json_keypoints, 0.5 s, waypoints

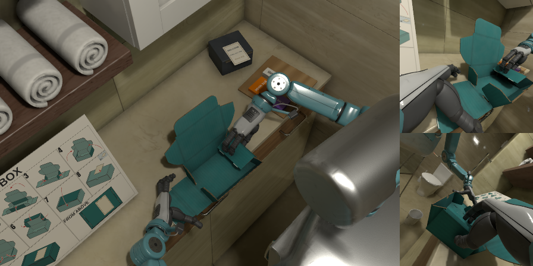R 437 -139 909, 3 37 -93, 5 93 37, 44, tips 16 19 124, 22 77 125, 4 80 125. L 428 76 884, -20 -78 -59, -96 28 -4, 96, tips 15 36 107, 21 -130 106, 4 -131 108. Base. Camera 30 366 2010, 40 -35 -84, -71 -71 -4
{"right": {"points": [433.2, -182.8, 1020.9, 435.4, -168.5, 897.5, 438.7, -108.8, 921.2], "thumb": [15.8, 19.3, 124.2], "index": [21.7, 77.4, 124.8], "middle": [4.1, 79.7, 124.8]}, "left": {"points": [452.5, 169.1, 955.7, 372.7, 91.6, 882.2, 484.1, 59.4, 886.8], "thumb": [15.5, 36.1, 106.6], "index": [21.3, -130.1, 106.5], "middle": [4.2, -130.7, 107.9]}, "base": [0.0, 0.0, 0.000]}

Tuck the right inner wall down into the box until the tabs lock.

{"right": {"points": [434.2, -179.8, 1008.7, 435.6, -162.1, 887.5, 438.7, -115.9, 904.3], "thumb": [15.9, 26.4, 123.3], "index": [21.0, 71.0, 124.4], "middle": [3.8, 75.7, 126.0]}, "left": {"points": [454.5, 144.6, 920.4, 376.1, 45.9, 876.9, 489.6, 22.1, 881.1], "thumb": [15.1, 35.7, 107.1], "index": [21.3, -130.1, 106.4], "middle": [4.2, -130.6, 108.0]}}
